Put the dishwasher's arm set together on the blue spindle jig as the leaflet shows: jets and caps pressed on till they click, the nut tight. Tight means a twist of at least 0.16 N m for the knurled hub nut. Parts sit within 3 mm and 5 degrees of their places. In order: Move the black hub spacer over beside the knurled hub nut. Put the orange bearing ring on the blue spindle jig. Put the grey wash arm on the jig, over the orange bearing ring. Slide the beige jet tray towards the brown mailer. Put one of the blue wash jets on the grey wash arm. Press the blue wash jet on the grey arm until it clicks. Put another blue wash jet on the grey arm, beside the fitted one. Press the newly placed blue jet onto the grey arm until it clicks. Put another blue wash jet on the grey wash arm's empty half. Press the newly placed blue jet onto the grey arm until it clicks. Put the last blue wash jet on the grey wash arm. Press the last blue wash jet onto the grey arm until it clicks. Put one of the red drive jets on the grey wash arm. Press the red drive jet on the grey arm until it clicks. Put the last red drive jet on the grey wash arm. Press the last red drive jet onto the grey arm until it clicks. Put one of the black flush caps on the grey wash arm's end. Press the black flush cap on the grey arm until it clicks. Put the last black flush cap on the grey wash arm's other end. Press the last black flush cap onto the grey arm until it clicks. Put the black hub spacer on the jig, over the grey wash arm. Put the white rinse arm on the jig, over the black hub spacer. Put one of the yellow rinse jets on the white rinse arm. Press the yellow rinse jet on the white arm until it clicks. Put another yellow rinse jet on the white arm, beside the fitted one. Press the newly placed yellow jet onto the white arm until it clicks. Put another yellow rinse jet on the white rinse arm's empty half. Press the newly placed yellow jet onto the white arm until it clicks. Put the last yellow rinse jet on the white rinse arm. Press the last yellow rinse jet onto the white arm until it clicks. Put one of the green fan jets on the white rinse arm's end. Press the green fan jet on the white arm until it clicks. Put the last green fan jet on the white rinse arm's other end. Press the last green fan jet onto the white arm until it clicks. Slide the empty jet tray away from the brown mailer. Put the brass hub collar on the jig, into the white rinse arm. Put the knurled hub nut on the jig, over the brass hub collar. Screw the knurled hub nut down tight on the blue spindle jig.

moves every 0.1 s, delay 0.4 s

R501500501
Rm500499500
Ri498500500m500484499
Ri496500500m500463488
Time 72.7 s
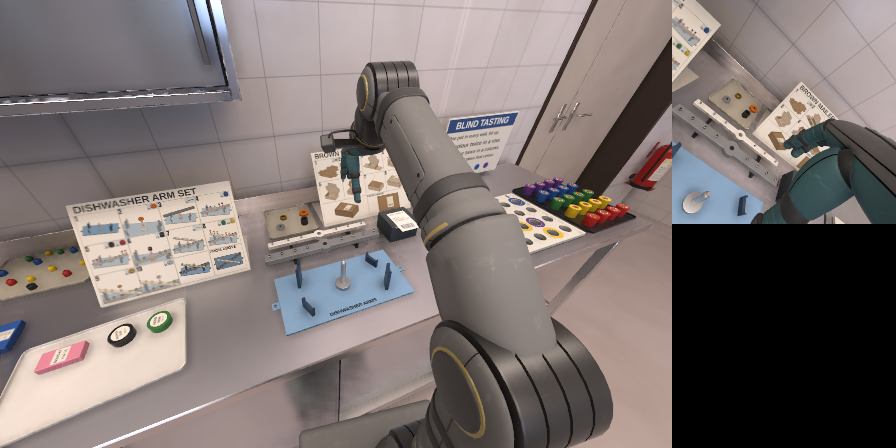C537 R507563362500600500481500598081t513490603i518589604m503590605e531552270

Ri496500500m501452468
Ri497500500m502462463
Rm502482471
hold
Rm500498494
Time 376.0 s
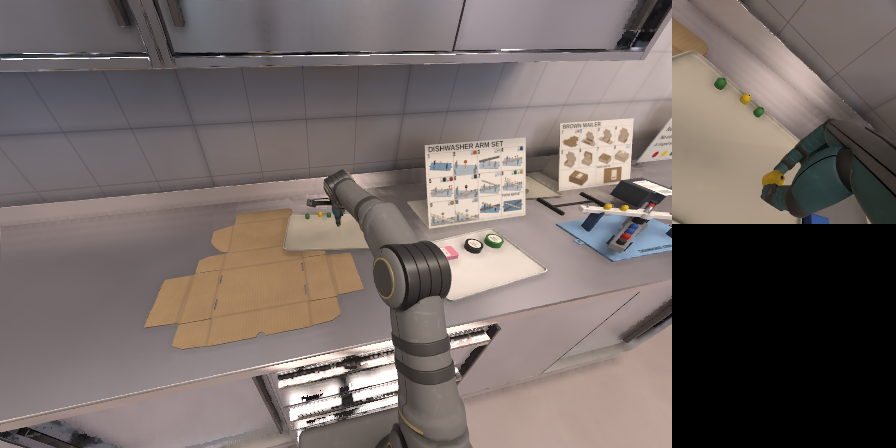C537 R504619409500600500514500599004t513528604i513552605m505537554e527568307

R543464486
R531474490
R518485495
hold
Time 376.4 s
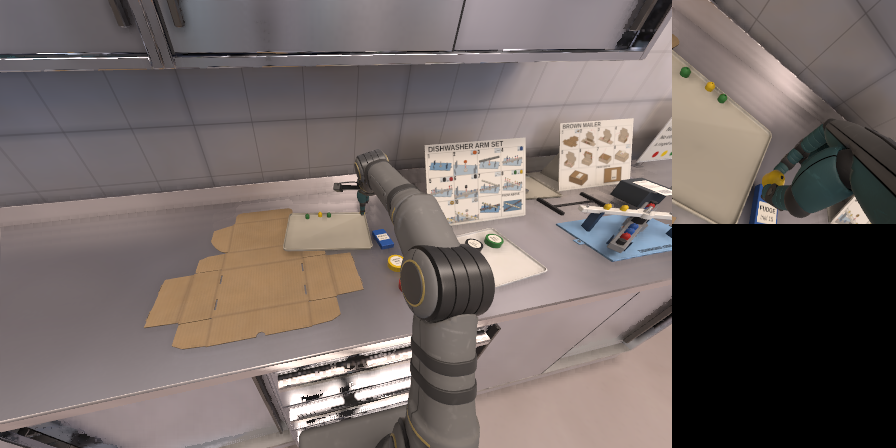C537 R524602402500600501514499599005t513528604i513552605m505537553e534560297

R502498500
hold
hold
hold
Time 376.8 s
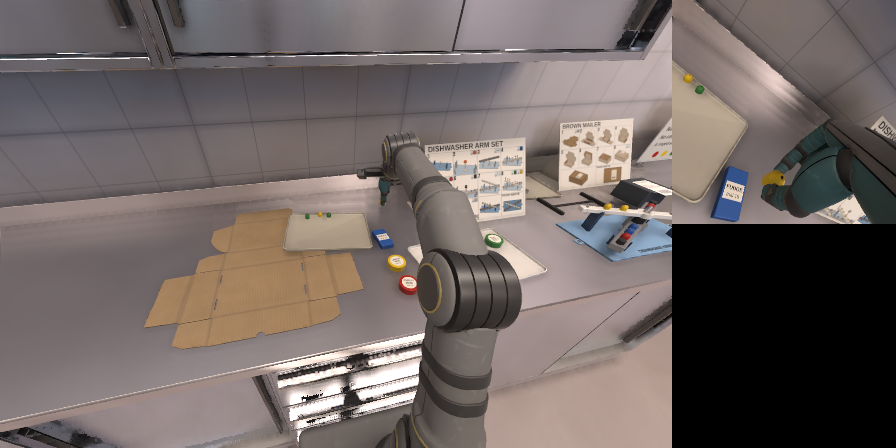C537 R534594399500600500514500599005t513528604i513552605m505537553e536559295

hold
R500500500
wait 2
B500499500
B500495500
B500489500
B500483500
B500477500
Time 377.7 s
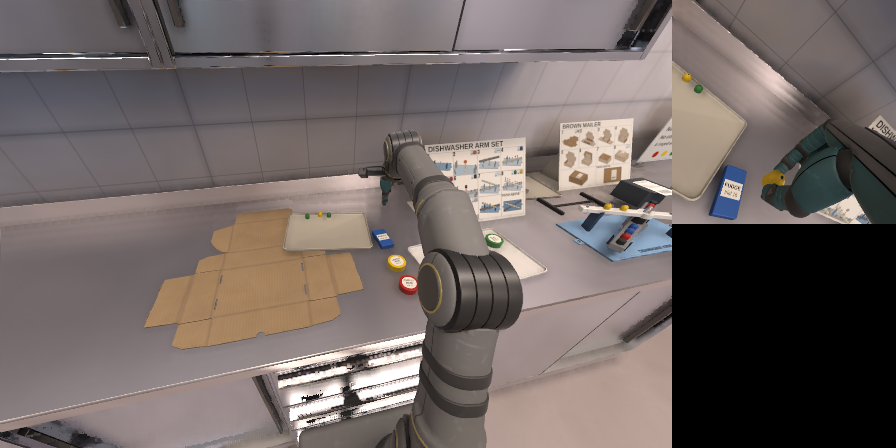C537 R534593398500600500514500599005t513528604i513552605m505537553e536559295

B500471500
B500466500
B500461500
B500456501
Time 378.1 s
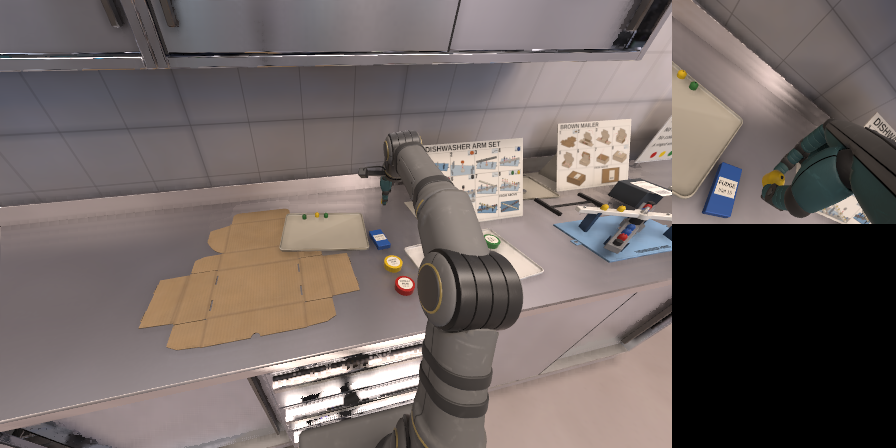C537 R534593398500600500514500599005t513528604i513552605m505537553e538559295

B500451501
B500447500
B500443500
B500439500
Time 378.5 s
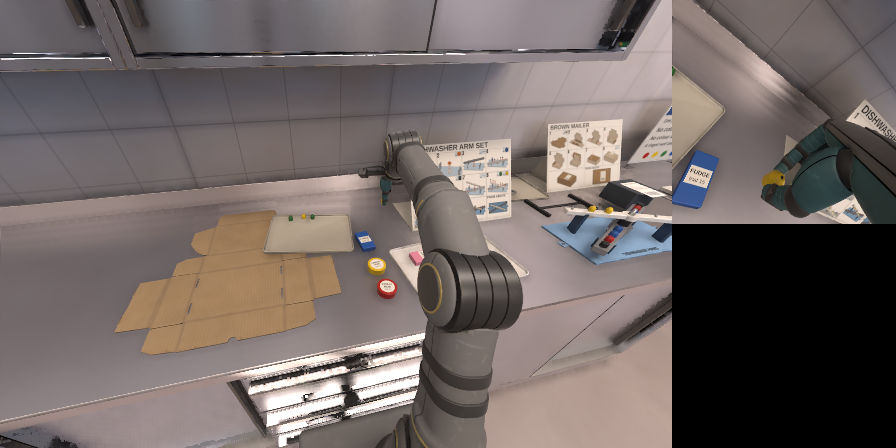C537 R534593398500600500514500599005t513528604i513552605m505537553e536559295

B500436500
Rt500510497i502489496m500500499 B500433501
B500431501
B500429500
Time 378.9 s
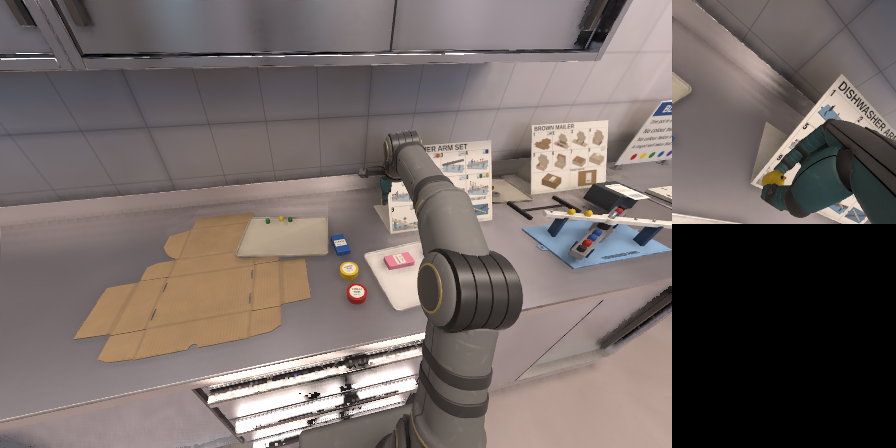C537 R534593398500600500514500599005t513528604i513552605m505537553e536559295

B500428500
B500426501
B500426501
B500426500
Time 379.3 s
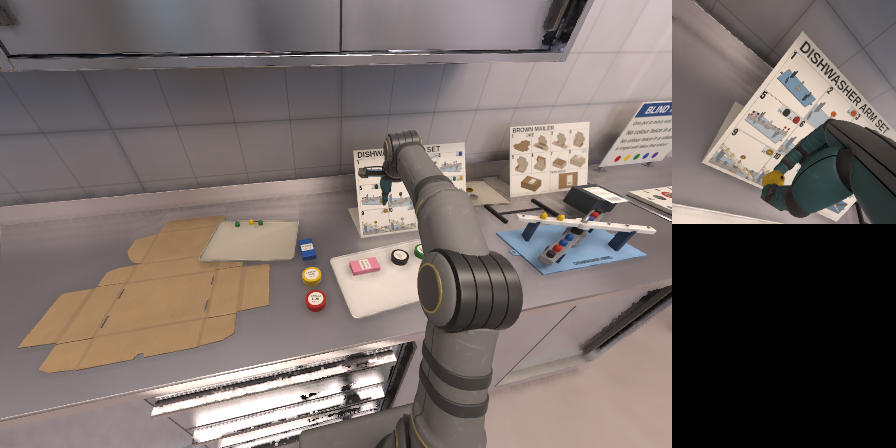C537 R534593398500600500514500599005t513528604i513552605m505537553e536559295

B500426500
B500427500
B500428501
B500430501
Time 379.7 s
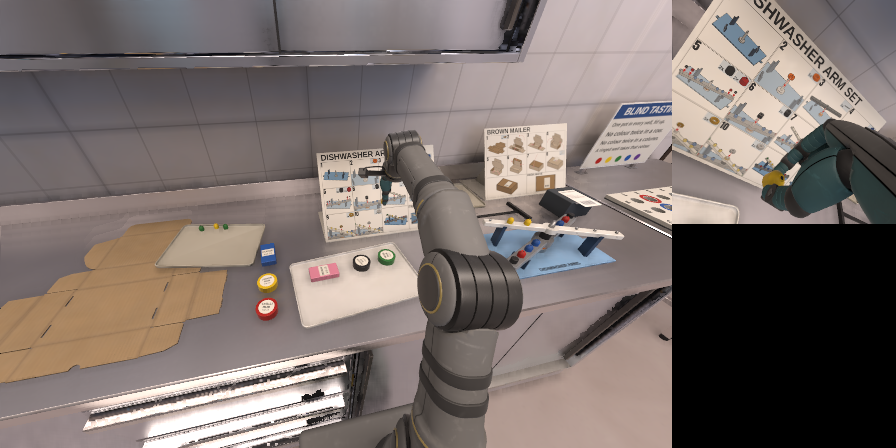C537 R534594398500600500514500599005t513528604i513552605m505537552e536559295

B500433500
B500436500
R499500500 B500438500
B500442500
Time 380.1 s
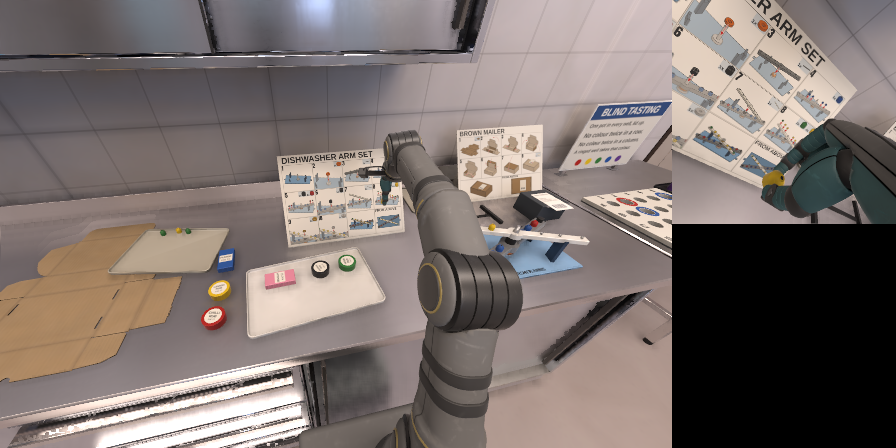C537 R534593398500600500514500599005t513528604i513552605m505537552e540559295

B500446501
B500450501
B500455500
B500460500
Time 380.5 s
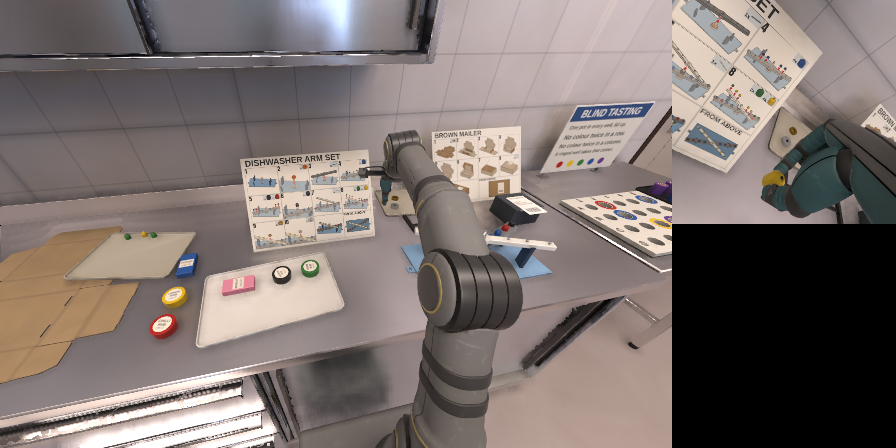C537 R534594398500600500514500599005t513528604i513552605m505537552e536559295

B500465500
B500470500
B500476500
B500482500
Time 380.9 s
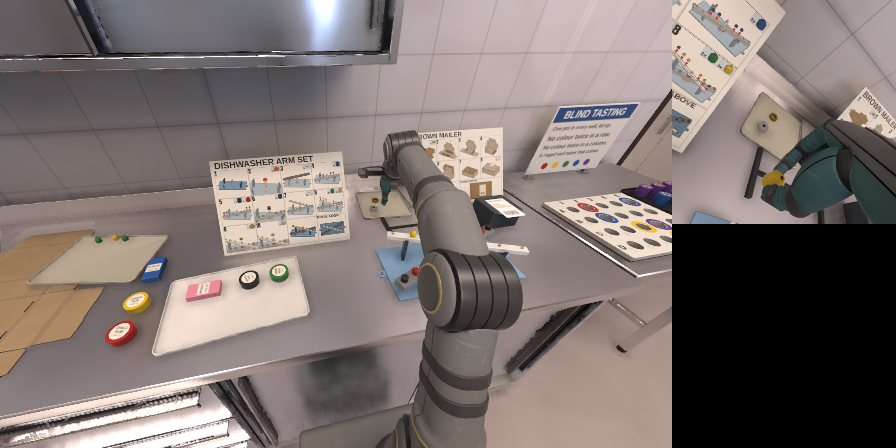C537 R534594398500600500514500599005t513528604i513552605m505537552e538559295

B500487500
B500493500
hold
hold
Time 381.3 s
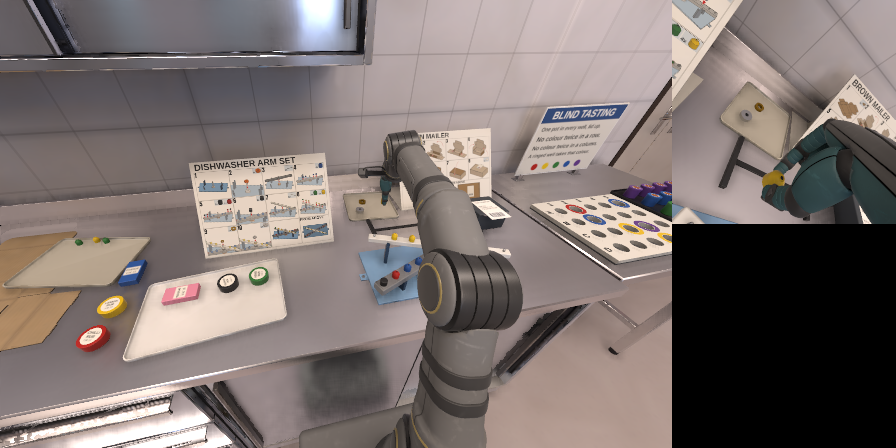C537 R534594398500600500514500599005t513528604i513552605m505537552e536559295

R512503495500503500500
R526507489500507500500
R542512482500513500500
R551515477500517500500
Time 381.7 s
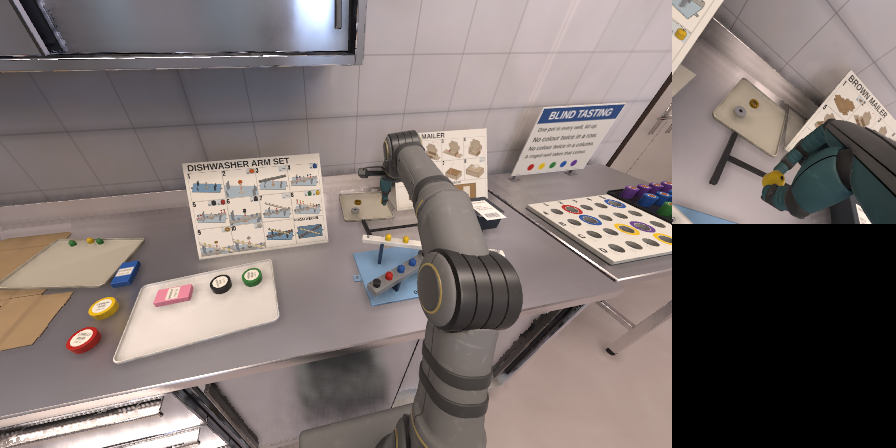C537 R534594398500600500514500599005t513528604i513552605m505537552e536559295

R556517475500521500500
R557517475500522500500
R556517475499523500500
R556517475499523500500
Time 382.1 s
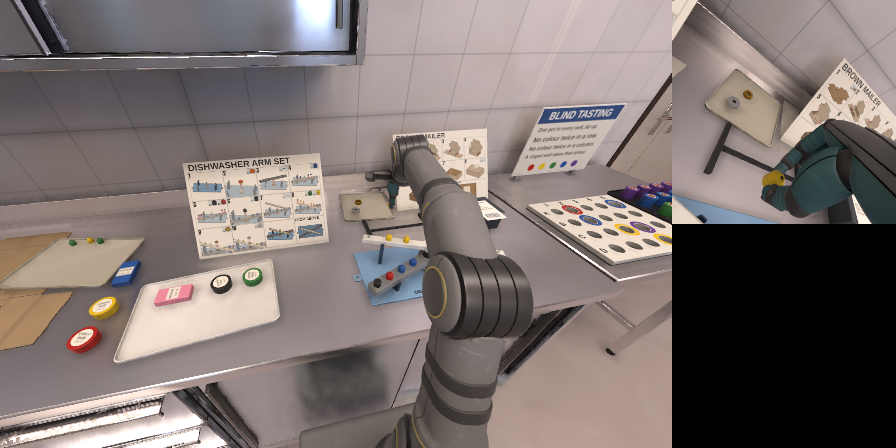C537 R541596395500600501521499598005t513528604i513552605m505537552e537558291

R557517475499523500500
R558517475500522500500
R552515477500518500500
R543512481500514500500
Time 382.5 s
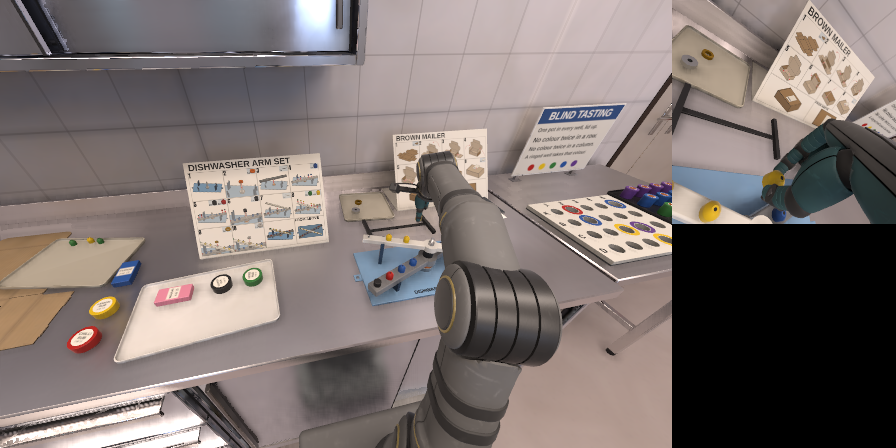C537 R560601387500600501545499589005t513528604i513552605m505537552e537555285

R527508488
R514504494
hold
hold
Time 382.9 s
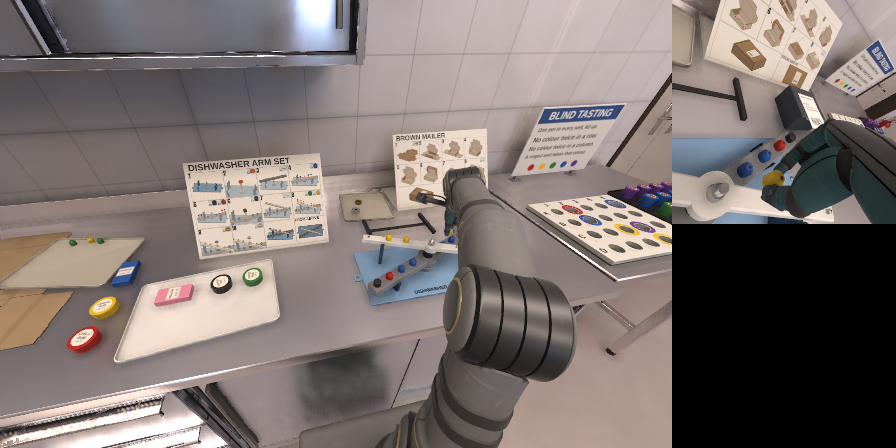C537 R578607378500600500566500575005t513528604i513552605m505537552e538555283

hold
R499507503498500501500
R498515506497500502500
R498519506
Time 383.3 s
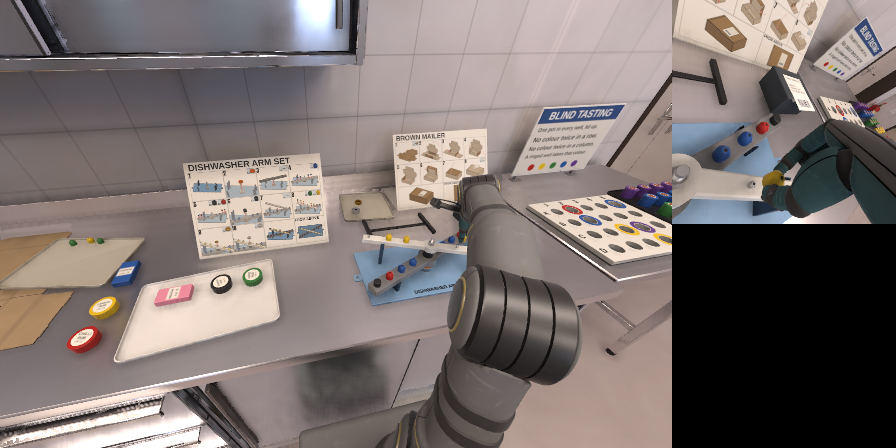C537 R585609375500600500571500571005t513528604i513552605m505537552e539555282

R498518504
R499512501
hold
hold
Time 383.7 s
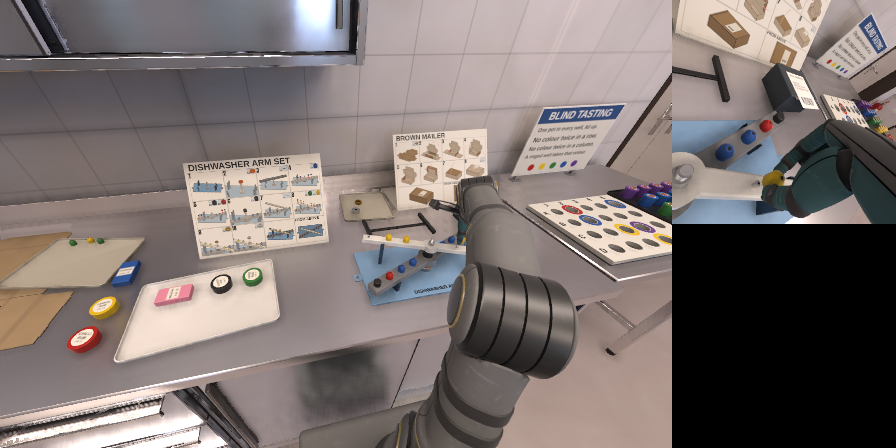C537 R585612376498600498571502571005t513528604i513552605m505537552e540555284

hold
hold
Rt501506499i501495499
R500501501t500499500i500499500
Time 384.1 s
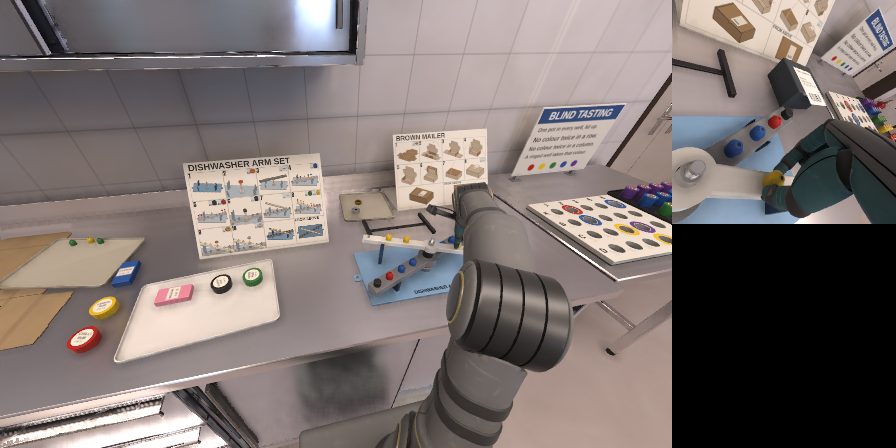C537 R585616376498600498571503571005t513528604i513552605m505537552e540556285

Ri500501500
R500499501t500499500i500501500
R500491500501500499500t500499500i500502500
R500485500502500498500t500498500i500503500
R500486500t500497500
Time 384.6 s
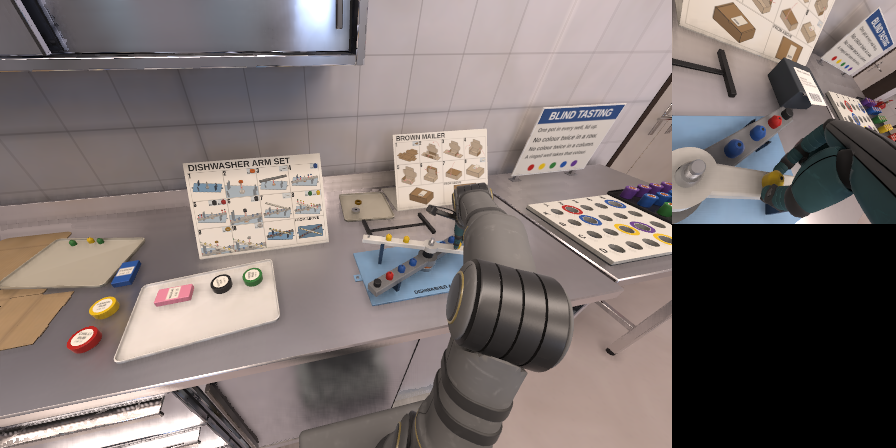C537 R585616377498600498571503571007t512526605i513553605m505537552e540556285

Rt500503500i499498500m500499510
Rt501506500i500496500
Rt500506500
Rt500505500i500495500
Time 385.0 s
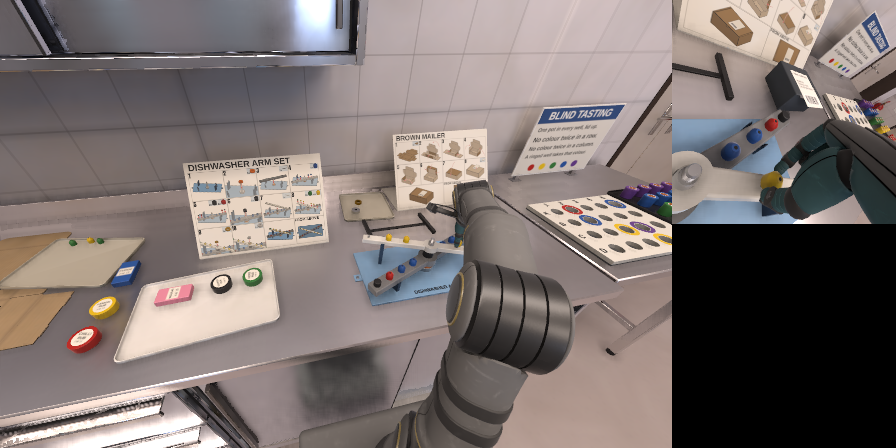C537 R585613377500600499571501571010t512524605i513556605m505537552e540556284

Rt500504500i501496500
Ri500495500
Rt500503499i500497499
R500501501t501508498i501493498m500500498
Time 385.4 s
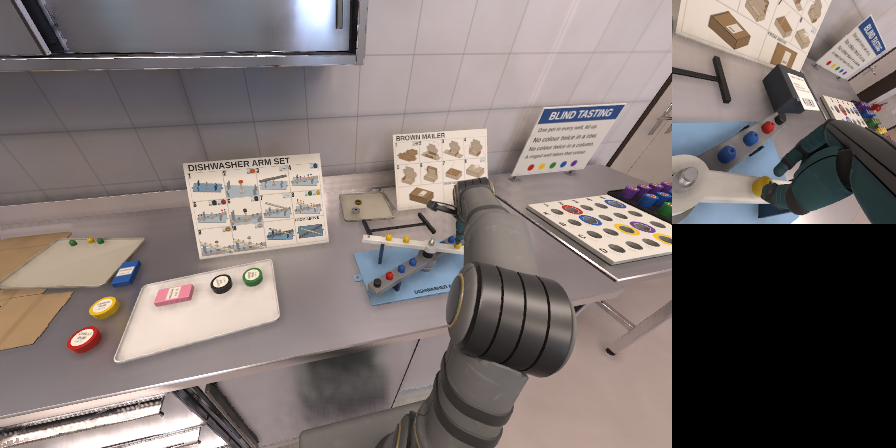C537 R585612377500600499571501571002t513529605i513552605m505536562e539555284

R500503500t500501500i500499500m499500500
R500505500t500504499i500496499m500500499
R500507500m500500497
R500509501t500504498i501495498
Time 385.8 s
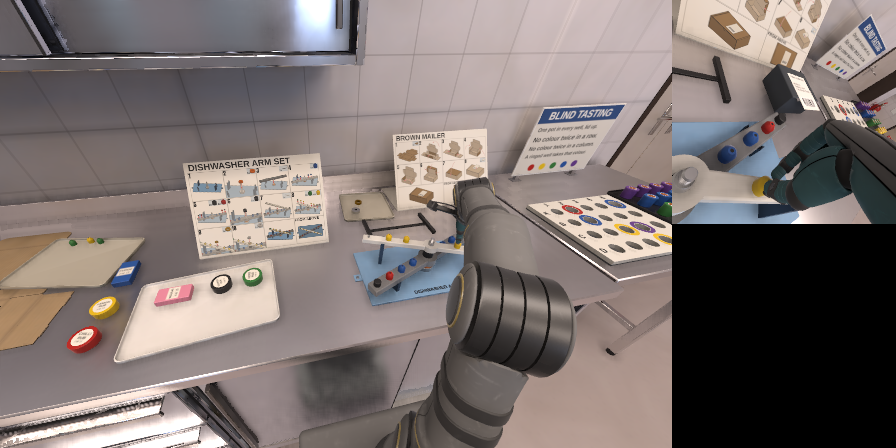C537 R585612377500600499571501571000t513533604i514547605m505536562e539555284

R501511501
R501511501m500500497
R501511500
hold
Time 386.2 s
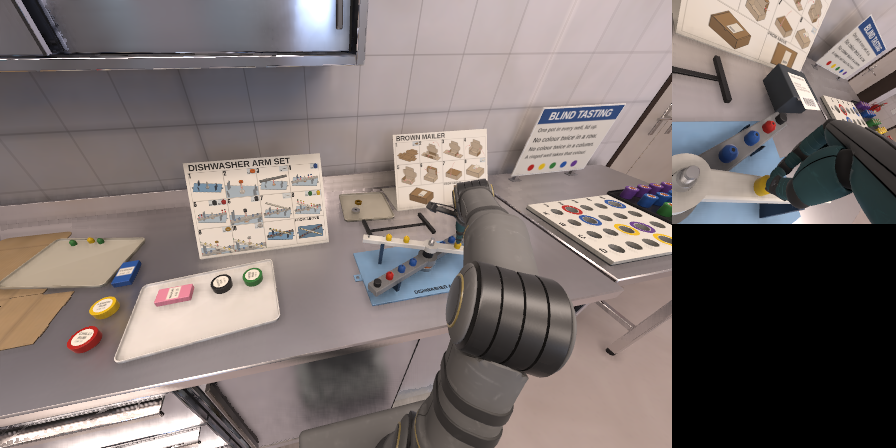C537 R585613377500600500571500571000t513536603i514545605m505537559e540555284

hold
hold
R501502501
R501495501
R501485501
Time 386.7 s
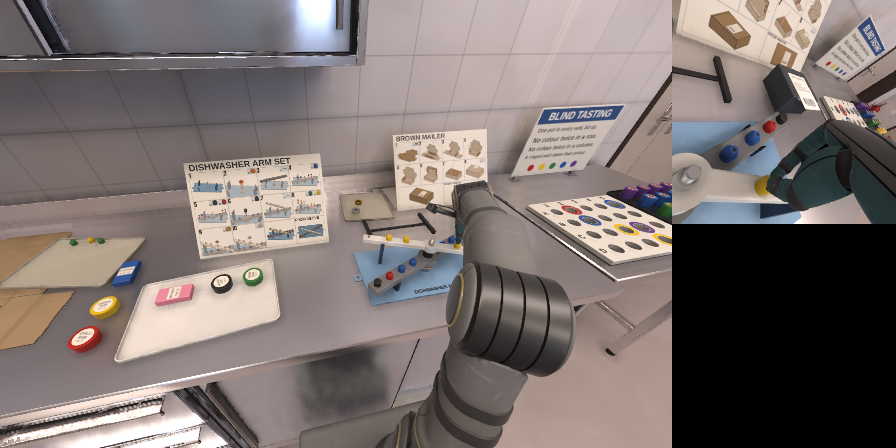C537 R585613377500600501571499571000t513536603i514546604m505537556e540555285

R500475500
R500469500t500499500i500501500m500500502
R500470500t500491501i499507501m500501503
R500479501t500486501i499512501m500500504
Rt500487501i499511501m500501503
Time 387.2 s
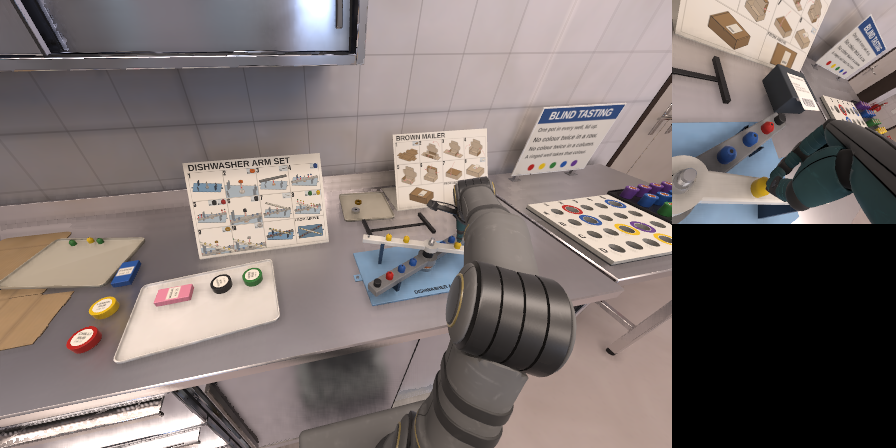C537 R585611377500600499571500571000t513536603i514545604m505537556e539556284

Rm500500502
Rm500500502
R500500500
hold
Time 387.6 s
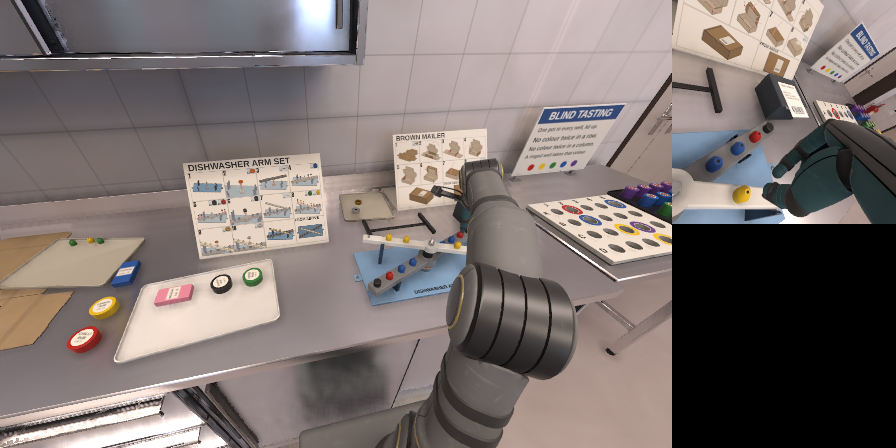C537 R585601377500600499571501571009t513525604i513554605m505537560e539555284

hold
B500504500
B501510500
B501517500
B501522500
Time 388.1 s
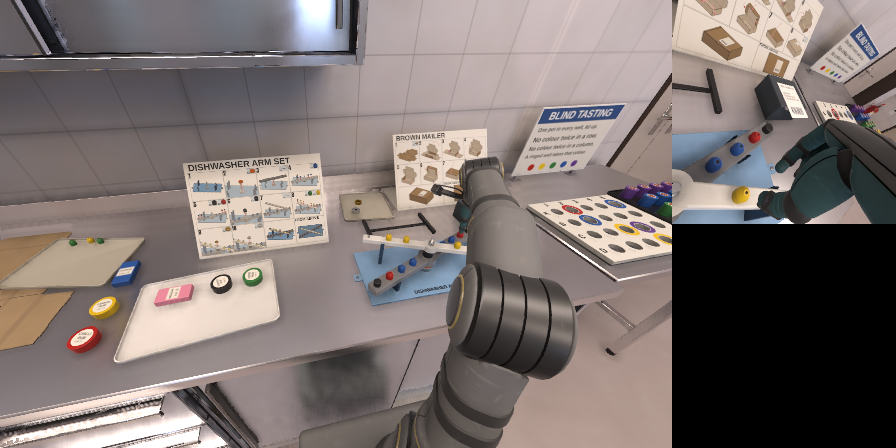C537 R585601377500600499571501571014t513521604i513557605m505537562e539555283

B501527500
B501532501
B502537501
B502542500
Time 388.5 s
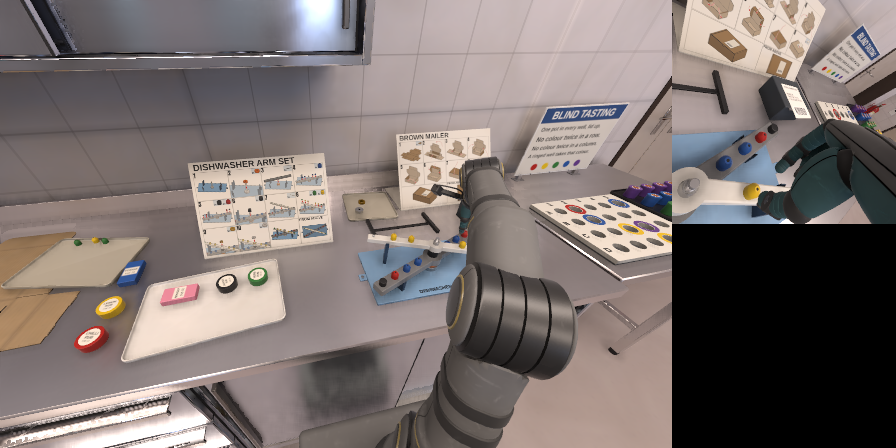C537 R585601377500600499571501571014t513521604i513557605m505537562e539555283

B502547500
B502551501
B503555501
B503558501
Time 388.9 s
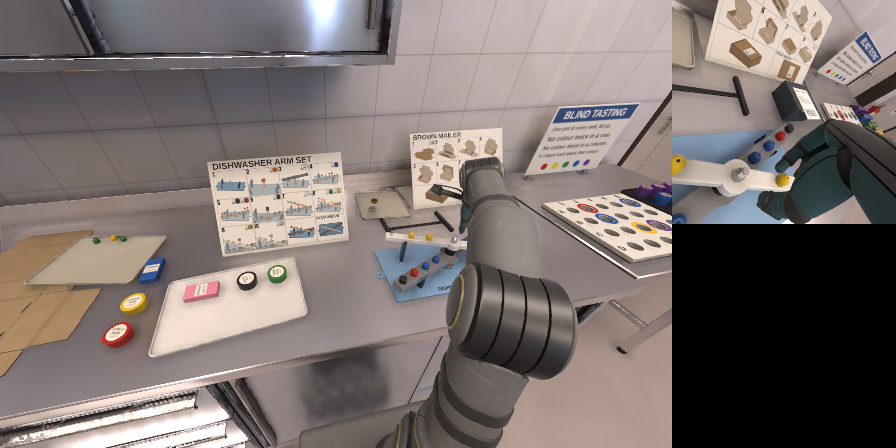C537 R584601377500600499571501571014t513521604i513557605m505537562e541555284

B503562501
B503565500
B503567500
B504569501
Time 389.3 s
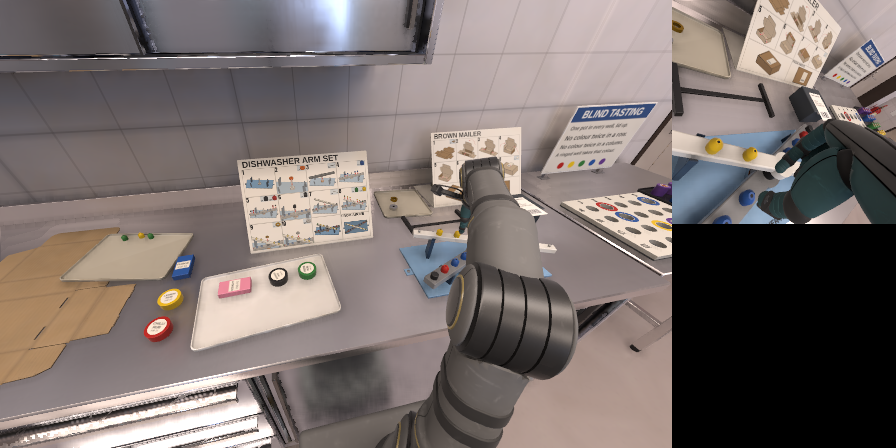C537 R585601377500600499571501571014t513521604i513557605m505537562e542555284

B504572501
B503573501
B503574501
B504574501
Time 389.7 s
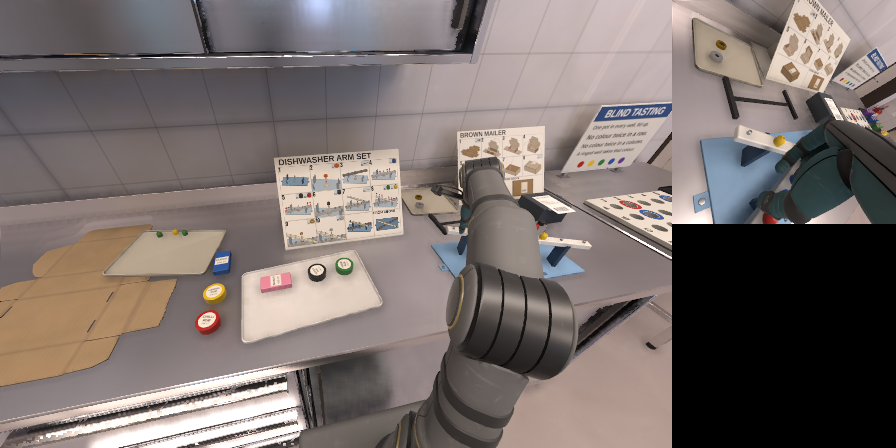C537 R585601377500600499571501571014t513521604i513557605m505537562e543555284

B504575501
B503575501
B503574500
B504572500
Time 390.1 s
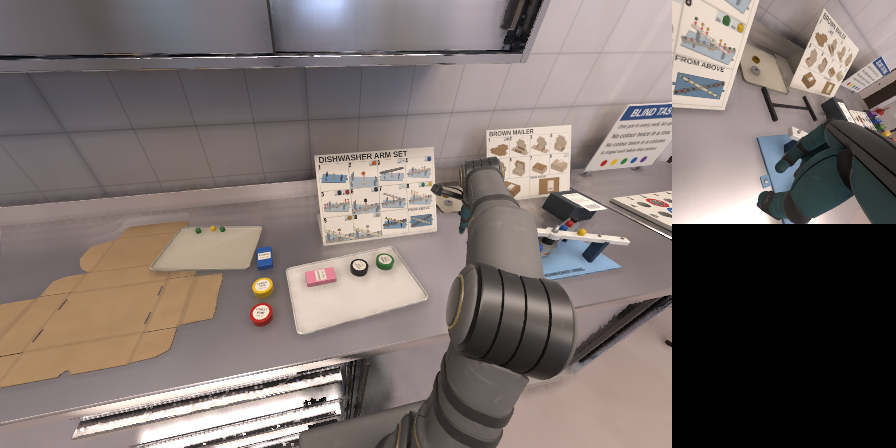C537 R585601377500600499571501571014t513521604i513557605m505537562e543555284

B504571501
B503569501
B503567501
B503565501
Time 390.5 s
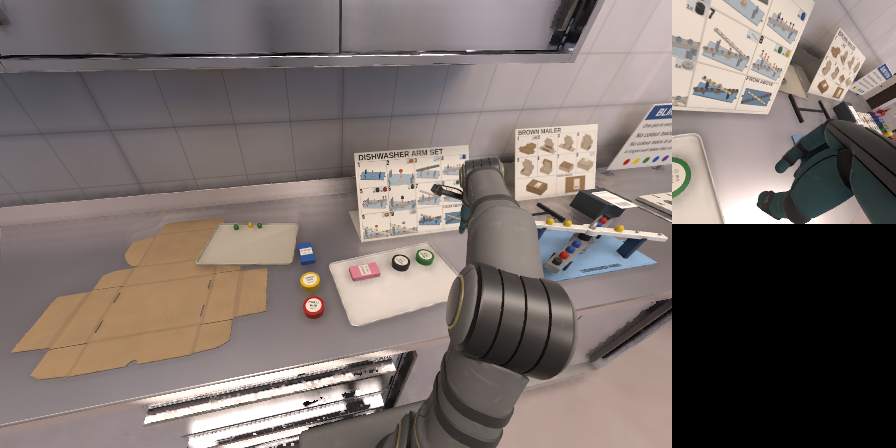C537 R585601377500600499571500571014t513521604i513557605m505537562e543555284

B503562501
B503558500
B503554500
B502550501
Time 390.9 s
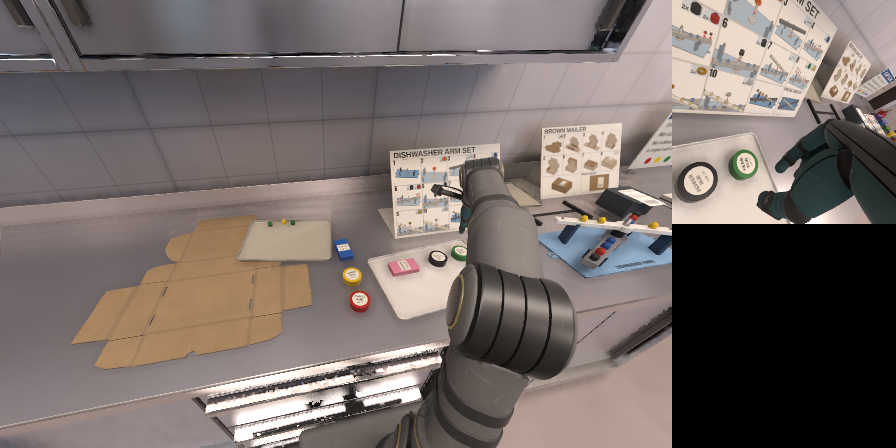C537 R585601377500600499571500571014t513521604i513557605m505537562e543555284

B502545501
B502541500
B502536500
B501531501
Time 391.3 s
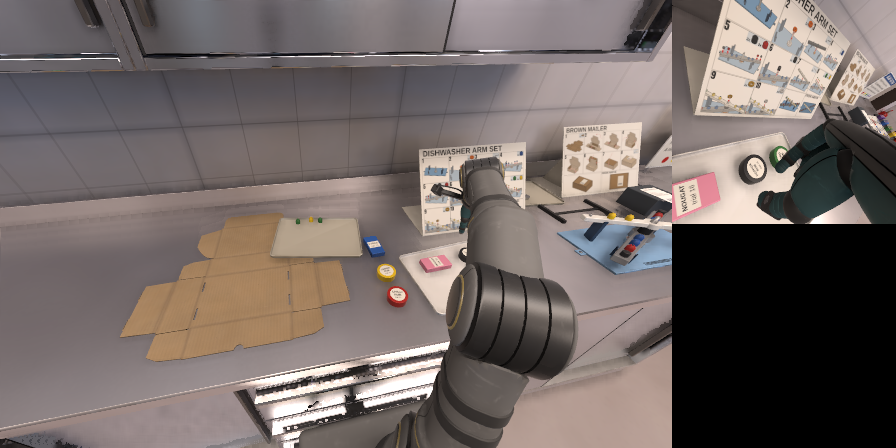C537 R585601377500600499571500571014t513521604i513557605m505537562e540555283

B501526501
B501521500
B501515500
B501509500
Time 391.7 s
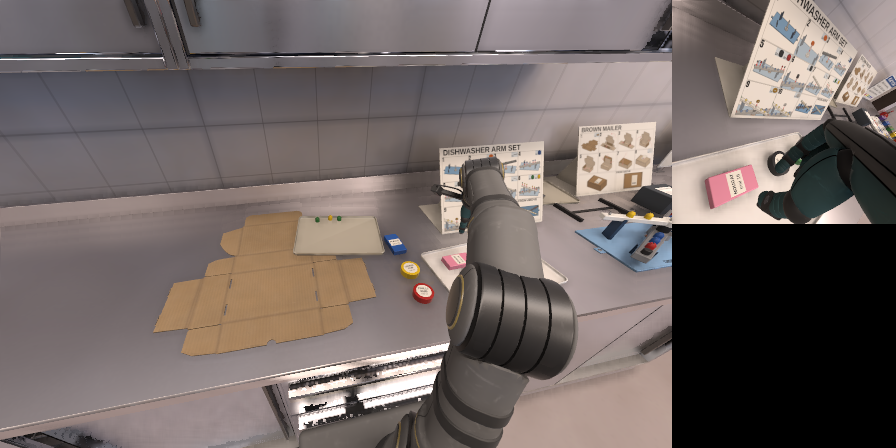C537 R585601377500600499571500571014t513521604i513557605m505537562e540555283

B500504500
hold
hold
hold
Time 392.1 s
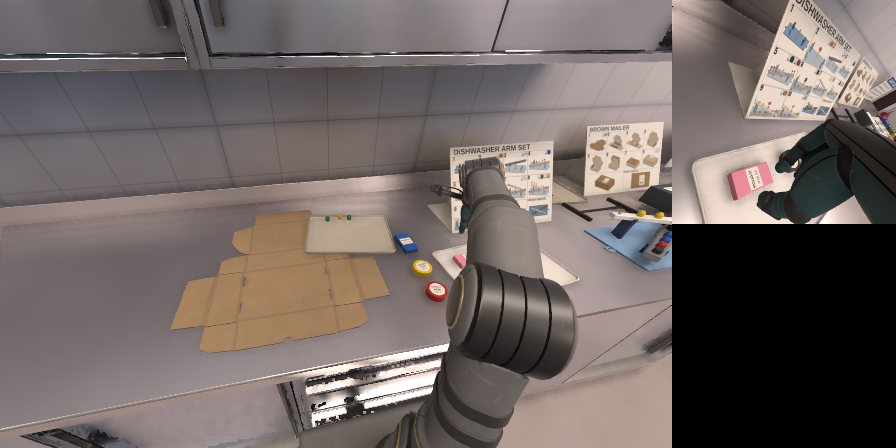C537 R585601377500600499571500571014t513521604i513557605m505537562e540555284

hold
R490504509501500501500
R479509518503499503500
R465515529505498506500
R457519536507498508500
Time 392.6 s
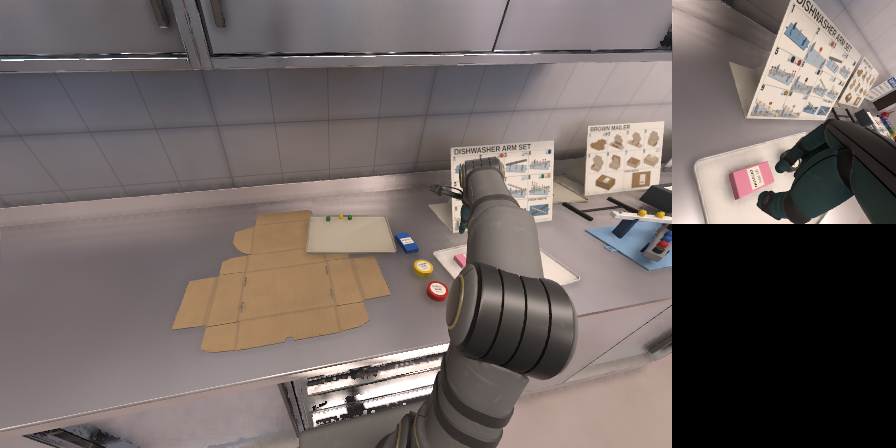C537 R585601377500600499571501571014t513521604i513557605m505537562e539555283

R452521541508497510500
R450522542510497511500
R450522542511497512500
R449522542511496513500
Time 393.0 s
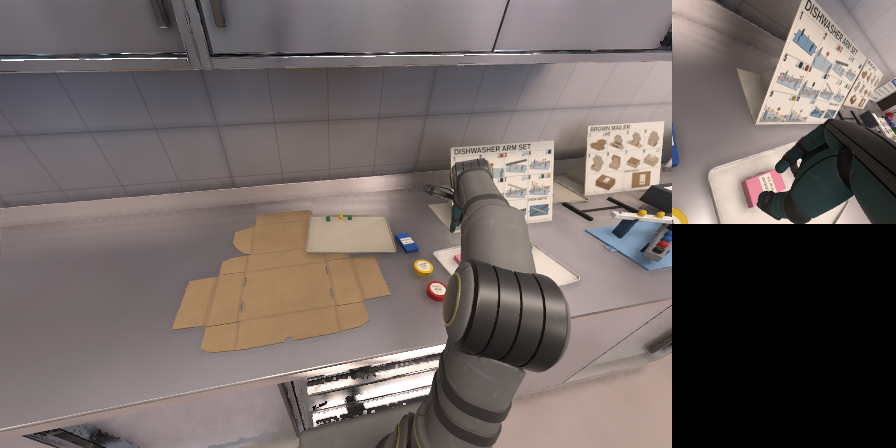C537 R579604381497600502570501571014t513521604i513557605m505537562e539556285

R450522542511496513500
R450523542512496513500
R450523542512496513500
R450523542512497513500
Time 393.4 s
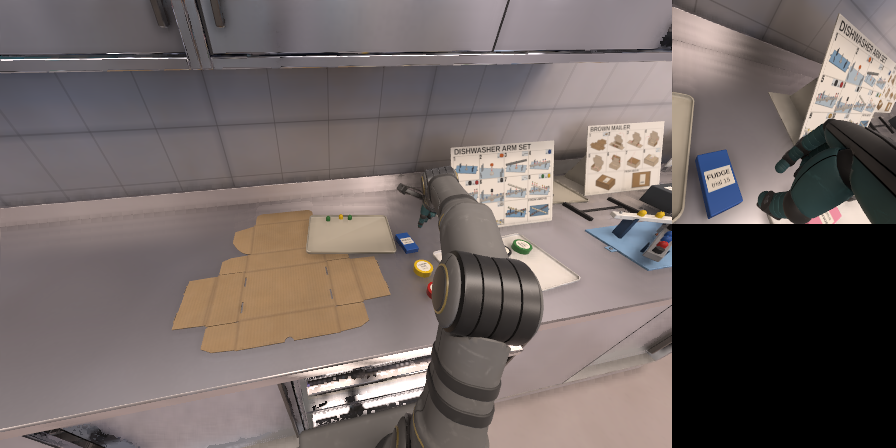C537 R562611396485598512568502574014t513521604i513557605m505537562e539558292

R450523543511497513500
R450522543511497513500
R450523543510497512500
R451522542510497510500
